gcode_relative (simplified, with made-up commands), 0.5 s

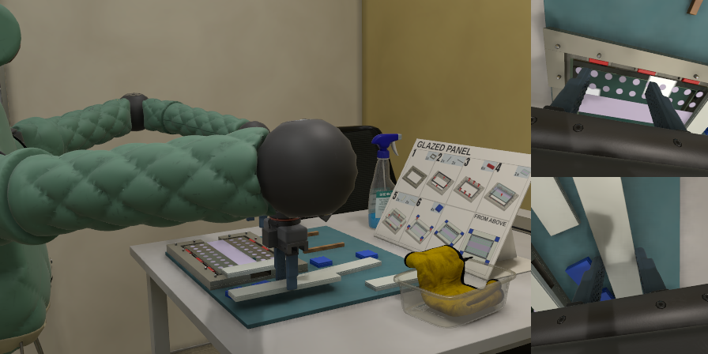R 634 -118 48, 0 1 -100, 11 -99 -1, 40. L 677 212 94, 0 0 -100, 12 -99 0, 70. Camera 233 -1225 476, 31 94 -18, 95 -32 -3

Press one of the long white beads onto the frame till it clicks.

T1 G91 G1 X-54.3 Y80.6 Z31.4 A-0.2 B-0.2 C-28.1 S31.4
T2 G91 G1 X-0.1 Y0.5 Z0.0
